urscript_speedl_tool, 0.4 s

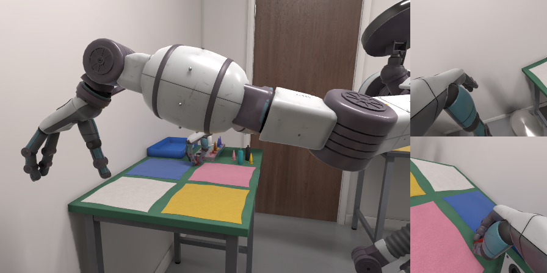R -38 386 1244, 0 100 -1, -100 0 -10, 5, tips 21 44 153, 30 69 154, 6 70 154. L -288 197 559, 0 100 0, 100 0 -5, 119, tips 21 13 152, 30 -130 154, 6 -130 154. Base. Camera 413, 0 21 98, 100 0 0

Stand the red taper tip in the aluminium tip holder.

speedl(in_tool([0.000, 0.000, -0.033, 0.00, 0.00, 0.00]), a=5) # right
rq_move(255) # right
set_thumb([0.000, 0.000, 0.000]) # right
set_index([0.000, 0.000, 0.000]) # right
set_middle([0.000, 0.000, 0.000]) # right
speedl(in_tool([0.000, 0.000, 0.000, 0.00, 0.00, 0.00]), a=5) # left
rq_move(0) # left
set_thumb([0.000, 0.000, 0.000]) # left
set_index([0.000, 0.000, 0.000]) # left
set_middle([0.000, 0.000, 0.000]) # left
set_base([0.000, 0.000, 0.000])
